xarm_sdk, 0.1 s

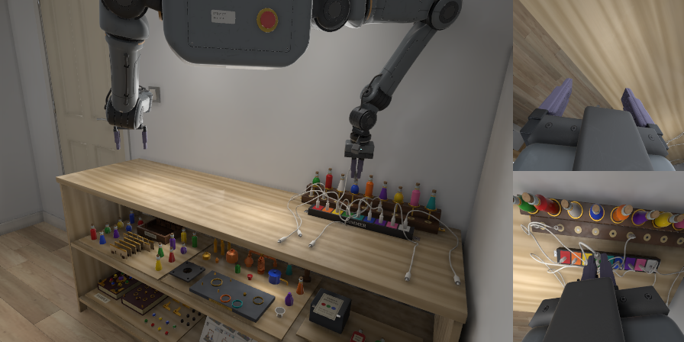R 172 -475 169, 16 -10 -98, -45 -89 1, 10. L 544 347 206, 0 0 -100, 0 -100 0, 94. Base. Camera -800 120 479, 94 -22 -28, -21 -98 3
right.set_servo_cartesian([171.8, -474.7, 169.4, 179.1, -10.6, -26.8])
right.set_gripper_position(95)
left.set_servo_cartesian([544.2, 347.0, 205.9, 180.0, 0.0, 0.0])
left.set_gripper_position(850)
base.move(0.0, 0.0, 0.0)

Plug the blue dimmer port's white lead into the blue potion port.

right.set_servo_cartesian([196.8, -484.3, 134.6, 179.5, -20.2, -27.2])
right.set_gripper_position(3)
left.set_servo_cartesian([544.1, 347.3, 206.0, 180.0, 0.0, 0.0])
